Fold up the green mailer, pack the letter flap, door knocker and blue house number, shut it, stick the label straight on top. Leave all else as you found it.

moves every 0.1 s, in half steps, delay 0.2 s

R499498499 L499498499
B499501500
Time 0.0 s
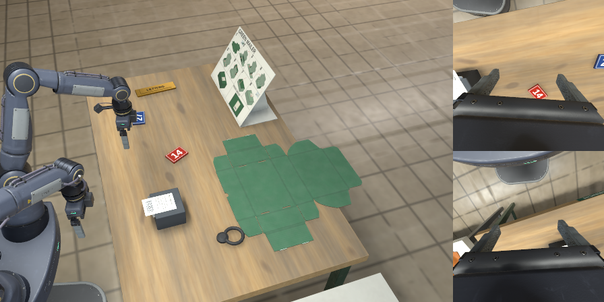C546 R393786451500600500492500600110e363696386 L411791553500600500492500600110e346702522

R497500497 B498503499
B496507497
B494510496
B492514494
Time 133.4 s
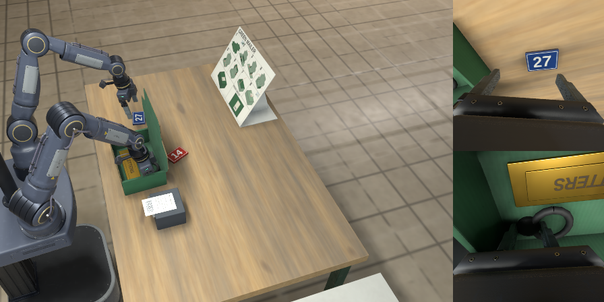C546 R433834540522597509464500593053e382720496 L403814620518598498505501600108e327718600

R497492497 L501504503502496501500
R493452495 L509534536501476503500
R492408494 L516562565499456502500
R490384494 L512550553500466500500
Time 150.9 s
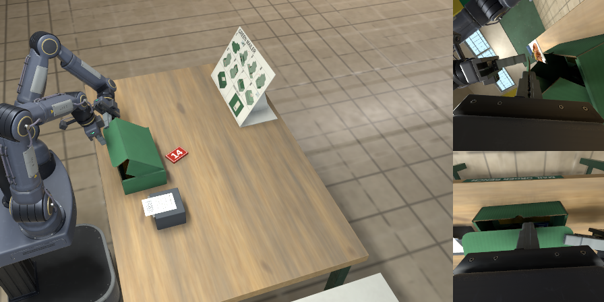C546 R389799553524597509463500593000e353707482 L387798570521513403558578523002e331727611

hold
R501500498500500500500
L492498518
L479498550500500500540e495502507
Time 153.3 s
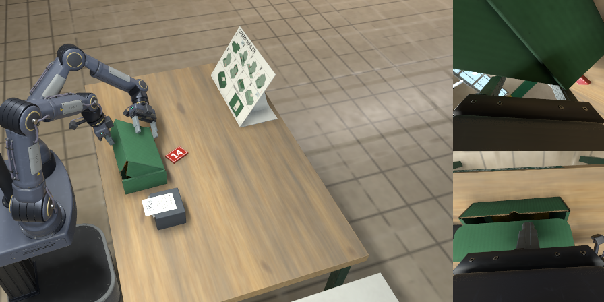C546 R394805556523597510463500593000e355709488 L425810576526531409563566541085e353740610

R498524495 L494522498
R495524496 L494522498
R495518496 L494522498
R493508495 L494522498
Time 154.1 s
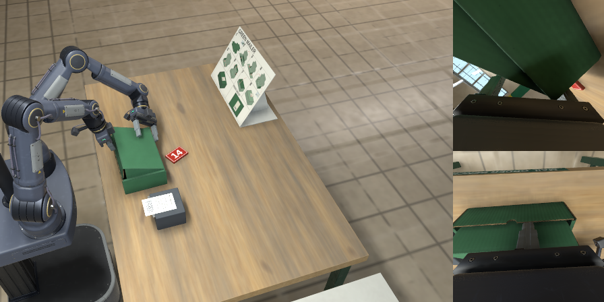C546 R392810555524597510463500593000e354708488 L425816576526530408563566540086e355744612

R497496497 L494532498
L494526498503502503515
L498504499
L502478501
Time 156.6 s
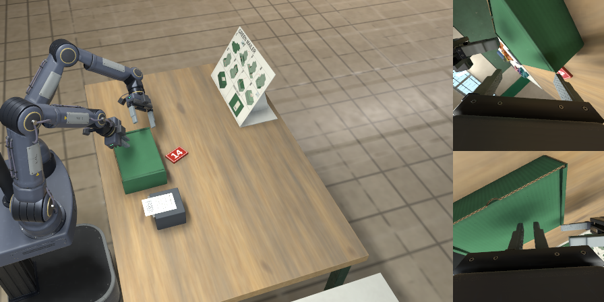C546 R414807561540582540494459591018e355709488 L418805588531549418547567558085e343730607

R627482482550536484500 L436490519546464541460
R620484483559532494500 L433490520546464541500
R615482483571530502500 L431488519546464541500
R617478473571528502500 L431486519546464541500
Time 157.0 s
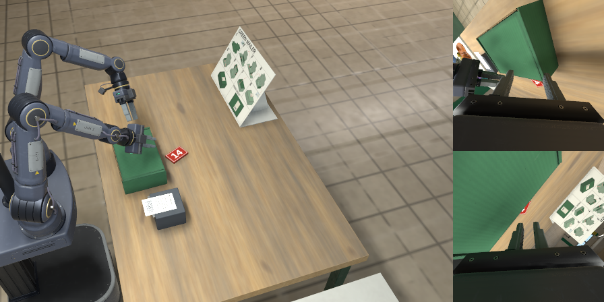C546 R440804558560561553511429570018e362712495 L405803592530580448510552585042e327715593

R622476458564526497500e601534475 L429484518548464542500
R625476444556526491500 L426484521547464544500
R623480435549524488500 L424482520547464544500
R592486446534518491500 L443484517536472533500
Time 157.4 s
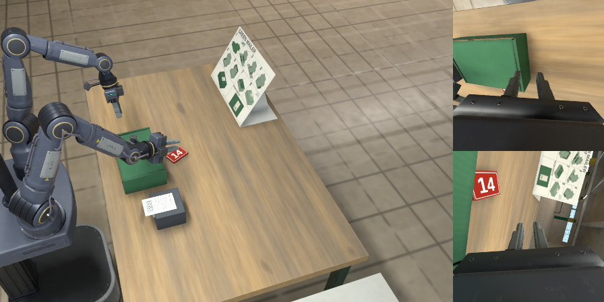C546 R465800551572533561519406529018e383718490 L390800596514598483475520595030e314710585

R539494473 L473492508517486516500
L490498502
R498498499501500498500
hold
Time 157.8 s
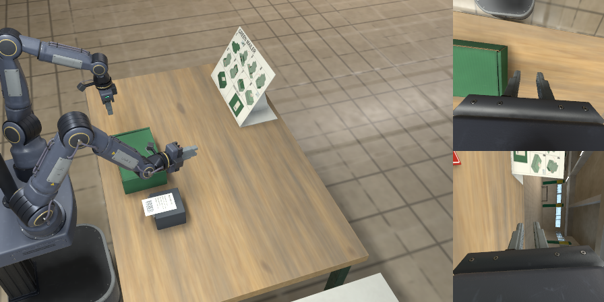C546 R477798544577521560517402513018e391722488 L383798599500600500461500592030e312709583

hold
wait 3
R497496501
hold
hold
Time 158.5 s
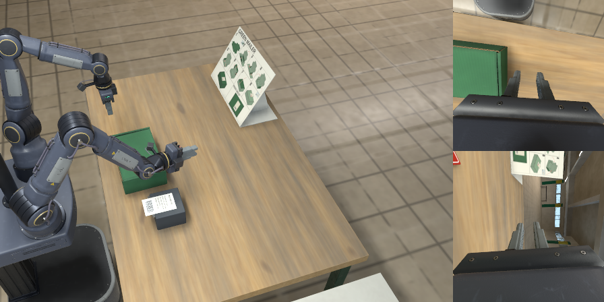C546 R477798544577521560516402513018e391723488 L383798598500600499462500592030e312709583

hold
B499500499
B492501493
B480503483
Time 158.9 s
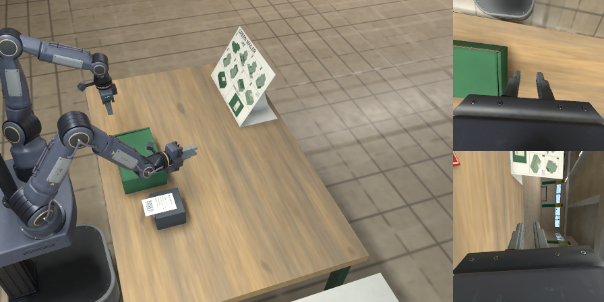C546 R477798544578521560516402513018e391722488 L383798598500600499462500592030e312709583

R494496498 B466506472
B455508463
B445510454
B439512449
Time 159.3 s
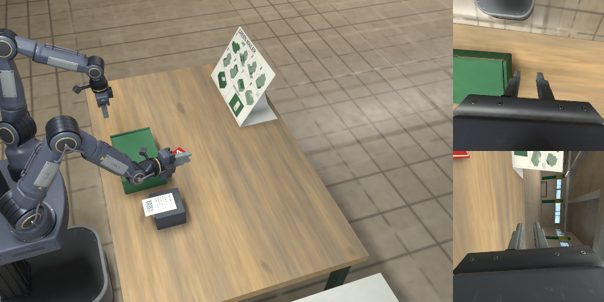C546 R467798530582521554517402511018e377722480 L377798590500600499468500595030e305709580

B436513447
B436512447
B440511450
B448510456
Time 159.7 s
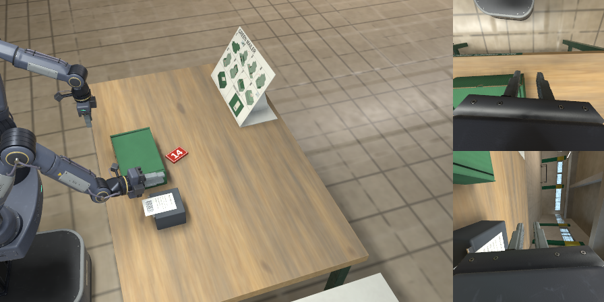C546 R442798502589521541519402509018e346722466 L363798575500600500483500599030e290709576

B459508465
B471505475
B484502486
hold
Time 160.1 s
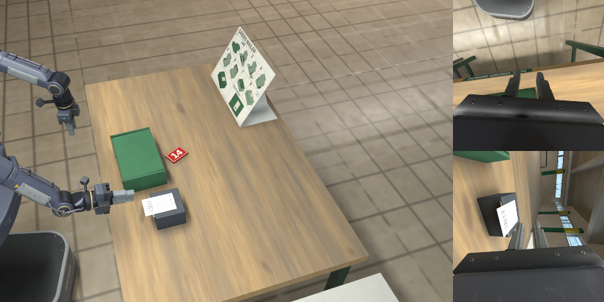C546 R423798484593521532519402507018e324723459 L351798566500600500493500600030e280709574

hold
hold
hold
R496502500500500500503
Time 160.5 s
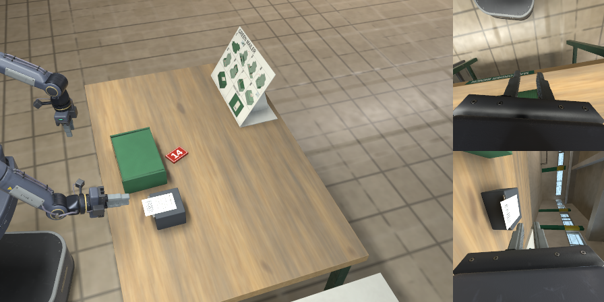C546 R422799483593521531520402507018e322723458 L351798565500600500494500600030e279709574

R504530502
R512560507
R515576511500498500500
R517572511e555556525
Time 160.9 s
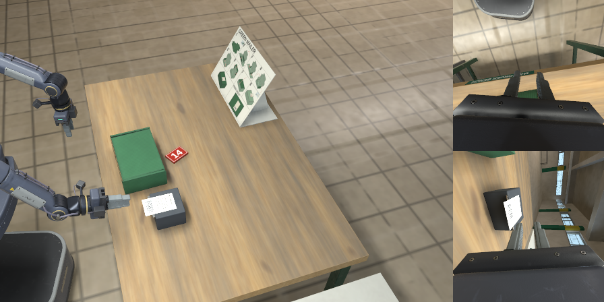C546 R423804484593521531520402507021e326726460 L351798565500600500494500600030e279709574

R527550512e543548525
R535526512
R535510512
R531504510
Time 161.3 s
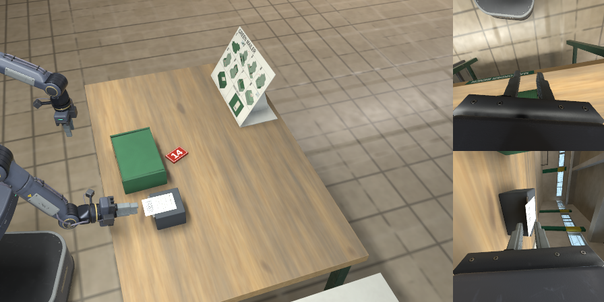C546 R429816486593521532520402507021e335736465 L351798565500600500494500600030e279709574

R526502508
R518498505500500500479
R508500504
R502498502
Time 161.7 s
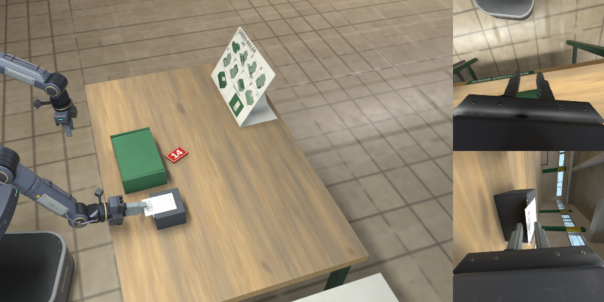C546 R435817488592521532520402507021e338739465 L351798565500600500494500600030e279709574

hold
hold
hold
R496504498
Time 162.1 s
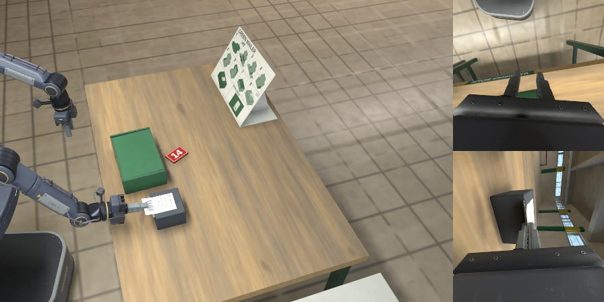C546 R436815488593520532519402506000e338739465 L351798565500600500494500600030e279709574

R496492498
R492472498
R482442495e465458490
R471420490e449442483
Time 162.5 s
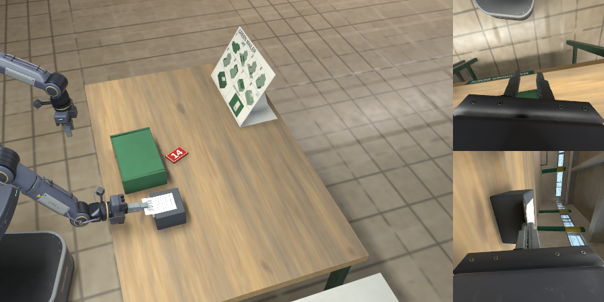C546 R435814488593521532520402507000e336737465 L351798565500600500494500600030e279709574

R457416485e439436476
R443424486e433438476
R419456513500508500500
R399482546500514500500
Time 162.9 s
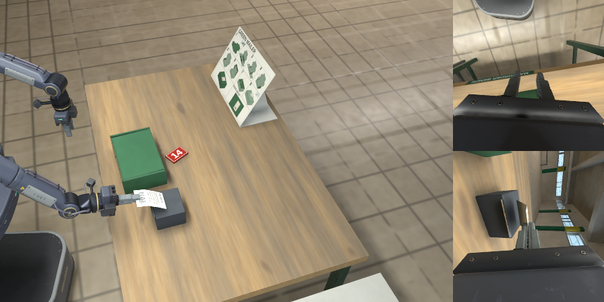C546 R427798486593521532520402507000e324724460 L351798565500600500494500600030e279709574

R388500563500518500500
R386502563500520498500e429476582
R386502561500520498500e425482585
R384502563498520500500
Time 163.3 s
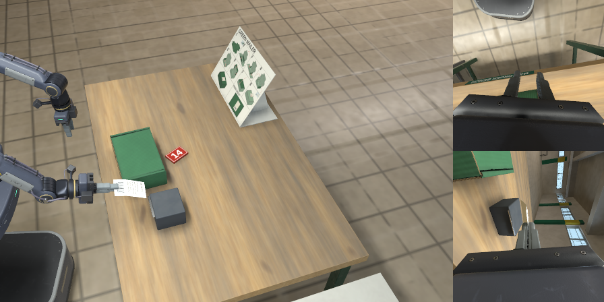C546 R405796497595521521520402504000e310717472 L351798565500600500494500600030e279709574

R384500563498520500500
R390502557500520500500
R430502536500514500500
R471502514
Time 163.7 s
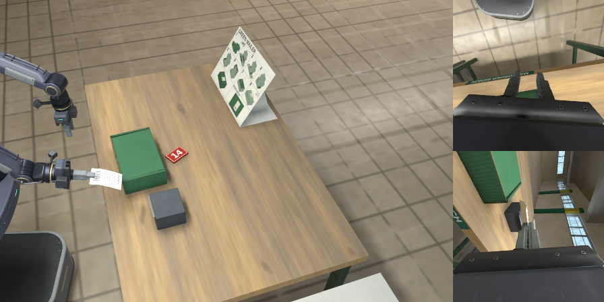C546 R382796509597521508521402502000e293715486 L351798565500600500494500600030e279709574

hold
hold
B501500501
B509500508
